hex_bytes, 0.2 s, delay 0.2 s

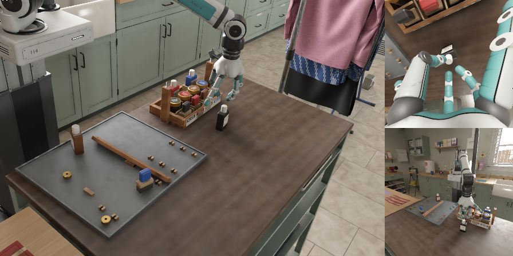R 176 660 1183, 0 100 0, 95 0 -31, 29, tips 0 -22 146, 113 -36 129, 13 18 147, -14 18 147, -112 -36 130. Base. Camera 1683, 5 57 82, 100 -9 0

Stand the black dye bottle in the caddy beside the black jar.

7EE809840800800800D16800800800800800800800800800800800800800800800800800800
